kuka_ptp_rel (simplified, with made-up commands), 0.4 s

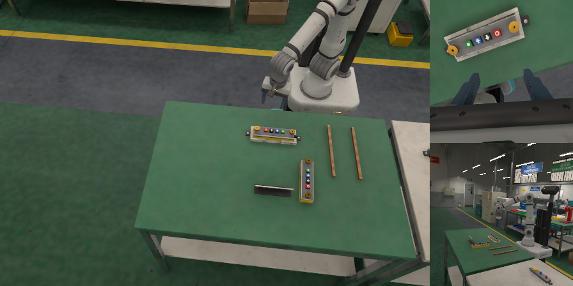R joints 41 0 120 0 59 154, 347 -247 163, 0 -1 -100, -25 -97 0, 71. Torso joints 371. Base. Camera 1262 -396 1206, -55 -6 -83, -11 99 0

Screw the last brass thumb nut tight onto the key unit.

PTP_REL {A1 0.17, A2 -4.61, A3 2.53, A4 0.39, A5 2.09, A6 -0.38}
GRIP(79.8)
